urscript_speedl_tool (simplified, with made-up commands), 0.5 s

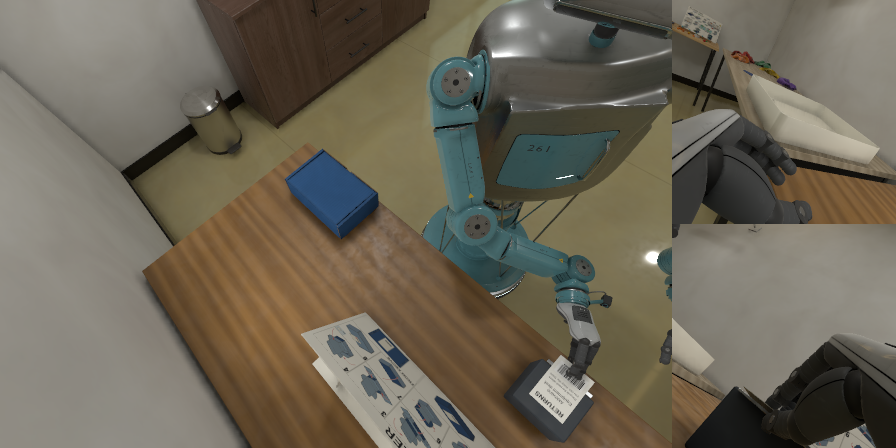R 394 880 72, -25 53 -81, -16 -85 -51, 1, tips 15 37 125, 21 54 126, 4 54 125. L 571 841 73, -68 32 -66, -68 6 73, 28, tips 15 -26 124, 21 -69 126, 4 -69 125. Base. Camera 960, -12 88 46, 99 14 0

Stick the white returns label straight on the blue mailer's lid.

right: speedl(in_tool([0.004, 0.023, -0.021, 0.00, 0.00, 0.00]), a=5)
right: rq_move(255)
right: set_thumb([0.001, 0.010, -0.005])
right: set_index([-0.001, -0.012, -0.006])
right: set_middle([0.002, -0.005, -0.002])
left: speedl(in_tool([0.000, 0.000, 0.000, 0.00, 0.00, 0.00]), a=5)
left: rq_move(179)
left: set_thumb([0.000, 0.000, 0.000])
left: set_index([0.000, 0.000, 0.000])
left: set_middle([0.000, 0.000, 0.000])
set_base([0.000, 0.000, 0.000])
